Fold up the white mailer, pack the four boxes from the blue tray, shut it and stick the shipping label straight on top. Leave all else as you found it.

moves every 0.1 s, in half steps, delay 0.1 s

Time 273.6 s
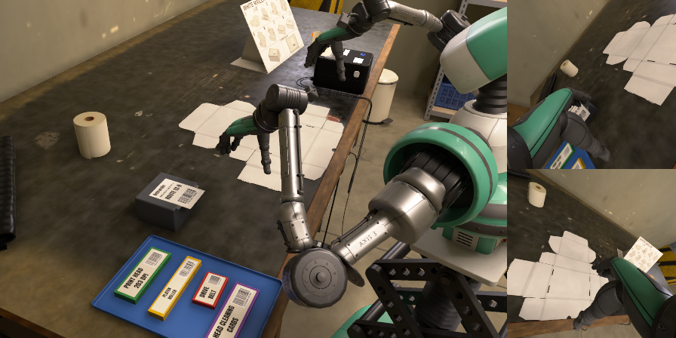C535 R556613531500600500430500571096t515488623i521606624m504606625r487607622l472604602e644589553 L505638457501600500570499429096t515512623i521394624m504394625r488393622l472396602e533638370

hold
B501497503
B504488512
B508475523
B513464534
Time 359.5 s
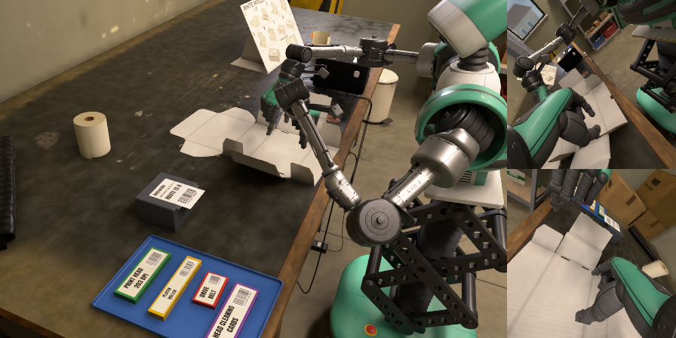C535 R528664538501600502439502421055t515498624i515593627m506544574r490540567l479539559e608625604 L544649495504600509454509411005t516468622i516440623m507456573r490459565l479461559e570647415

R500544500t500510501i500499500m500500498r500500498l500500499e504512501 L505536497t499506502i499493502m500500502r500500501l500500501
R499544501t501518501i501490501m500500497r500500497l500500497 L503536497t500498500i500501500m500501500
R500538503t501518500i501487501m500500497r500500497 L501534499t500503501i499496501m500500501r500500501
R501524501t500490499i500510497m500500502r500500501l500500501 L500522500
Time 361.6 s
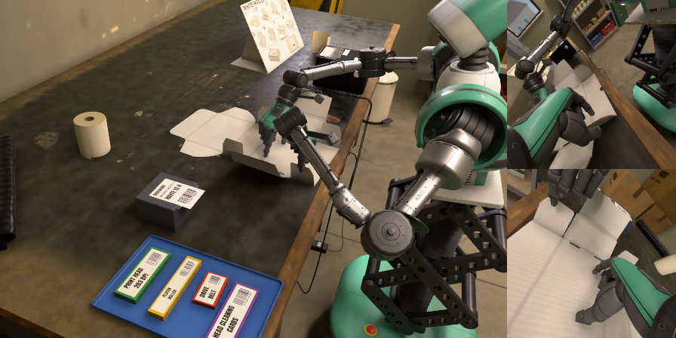C535 R528683538501600501439502421057t515498624i515595625m506544574r490540566l478539559e610634603 L545667494504600508454509412013t515473624i515434625m506456574r490460566l478461559e577652411

hold
hold
R501520501i502501501
Rt502500501
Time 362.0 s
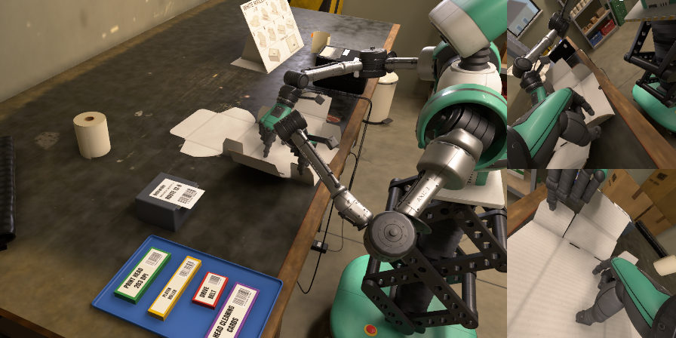C535 R528683538500600501439501421057t514497624i514595625m506544574r490540566l478539559e610634603 L545669494504600508454509412013t515473624i515434625m506456574r490460566l478461559e578652411

hold
hold
L494500500
Rt501505500i501497500m500500499r500500499l500500499
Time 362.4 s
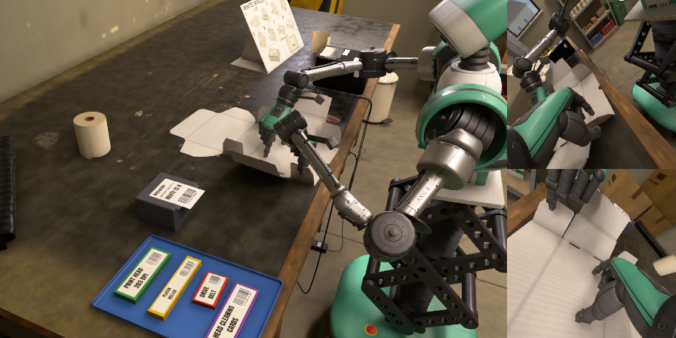C535 R528683538500600501439501421056t515498625i515595626m506544574r490540566l478539559e610634603 L545669494504600508454509412013t515473624i515434625m506456574r490460566l478461559e578652411

Rt501510501i501492501m500500497r500500497l501500497
Rt501514501i501487501
Rt501512501i501490501m500500497r500500497l501501497 Lt500497500i500502500
Rt501510501i501492501m500500497r500500497l501501498 Lt500495500i500504500
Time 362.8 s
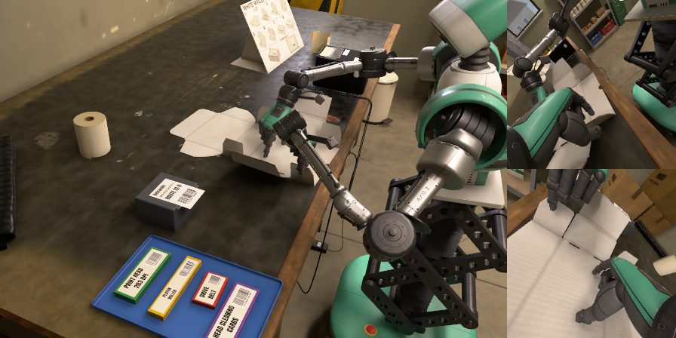C535 R528683538500600501439501421056t514498625i515595626m506544572r490540563l479539557e610634603 L545669494504600508454509412013t515473624i515434625m506456574r490460566l478461559e578652411

Rt501508501i501493501m500500497l500500498 Lt500495500i500505500
Rt501506501i501495501m500500497r500500497l500500498 Lt500496500i501505500
Rt501504501i501496501m500500497r500501498 Lt500496500i501505500
Rt501503500i501497500l500501499 Lt500496500i501505500
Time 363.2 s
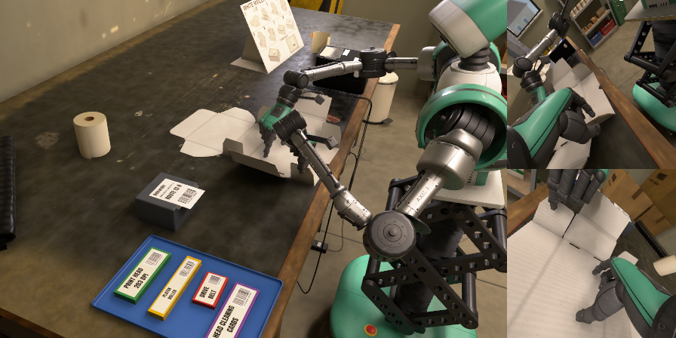C535 R528683538500600501439501421055t514499625i514594626m506544568r490540561l479540555e610634603 L545669494504600508454509412007t515468624i515438625m506456574r490460566l478461559e578652411

Rm500499500r499501500l500501500 Lt500496500i500505500
Rt501505501i501495501m500500501 Lt500496500i500505500
Rt501504501i501496501 Lt500496500i501505500
Rt501503501i501498501m500500501r500500501l500500501 Lt500496500i501505500
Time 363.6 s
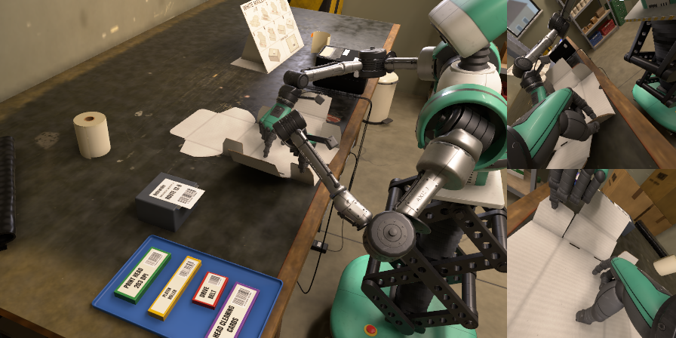C535 R528683538500600501439501421055t514499624i514594625m506544567r490541559l479541554e610634603 L545669494504600508454509412000t515463624i516445626m506456574r490460566l478461559e578652411

Rt501502500m500500502r500500502l500499502 Lt500496498i501505498
Lt501485494i502515493m500500498r500500498l501500498
Rt501503500i501497500 Lt502476489i504524488m500500497r500500497
Rl501500500 Lt503473487i505526486m500500497l501499497
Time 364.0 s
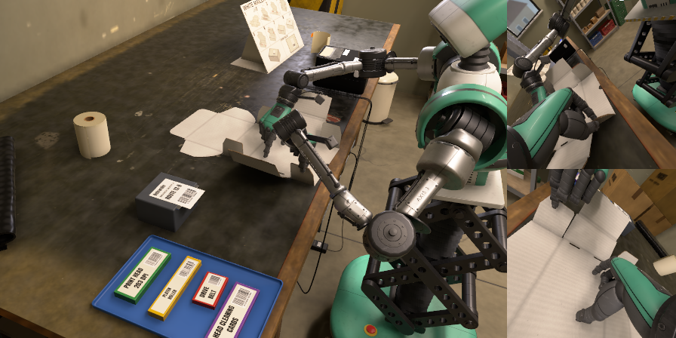C535 R528683538500600501439501421055t514499625i514595626m506544569r490541561l478540555e610634603 L545669494504600508454509412000t515461624i516447625m506456574r490460565l479461559e578652411

Rt501502500i501498500 Lt503474488m500500497r500500497
Rm500500501l501500501 Lm500500497r500500497l501500498
Rt501501501i501499501r500500501 Lm500500497l500500498
Rm500500502r500500502 Lm500500497r500500497l500500498
Rt501500500i501500500l500500501
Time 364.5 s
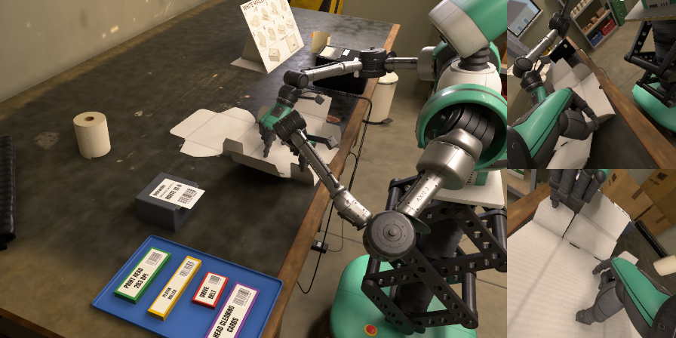C535 R528683538500600501439501421055t514499624i514595625m506544570r490541562l479540556e610634603 L545669494504600508454509412000t515460624i517448625m506456569r490460561l479460555e578652411

Rm500500502 Lm500500497r500499497l500499498
Rt501503500i501497500 L499502499
R503522503m500500499r500500499 Lm500500497r500499498l500499498
Rt501502501i501498501 L493498505
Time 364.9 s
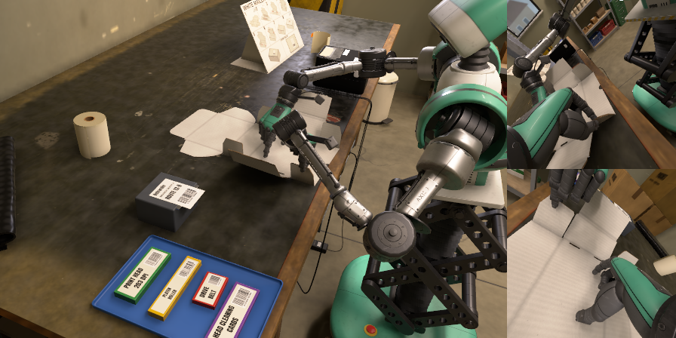C535 R528683538500600501439501421055t514499624i515595625m506544572r490541563l478540557e610634603 L545669494504600508454509411000t515460624i517448625m506456565r490459558l479459553e578652411

Ri501499501 L487494512500500503500
Rt501501500 L483490519502500504500m500499499r499499499l500499499
Rt501500500m500500501r500500501 L479490524502500504500
Rt501500500 L472492529502500504500
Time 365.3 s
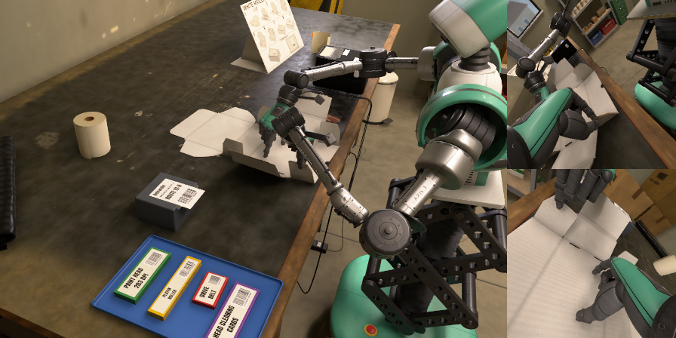C535 R528683538500600502439501421055t514499625i514595626m506544570r490541563l478540557e610634603 L543667497502600509454509412000t516460624i517448625m506456563r490458556l478458551e576653413

Ri501499500 L468496530503498505500
L463502529503498505500
Rm500500501l501500501 L460508526503498505500
R501522501i501500500r500499501 L460514524503500505500
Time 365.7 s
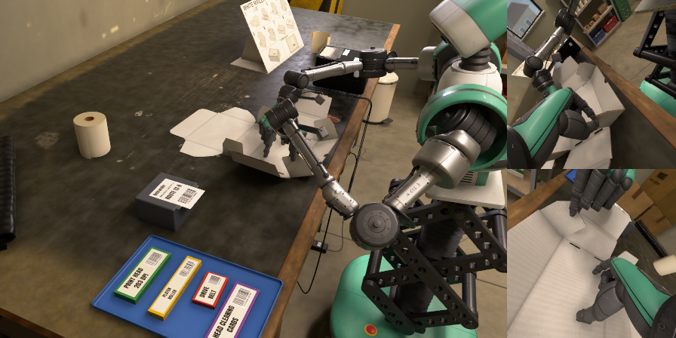C535 R528683538500600502439501421055t514499625i514595625m506544571r490541563l478540557e610634603 L537665502499599510454509412000t517460624i517449625m506455563r490458556l478458551e572653419

Rt501499500 L463520521502500507500
Rm500500501 L467524519
L468528517502500504500
L473532516503500505500
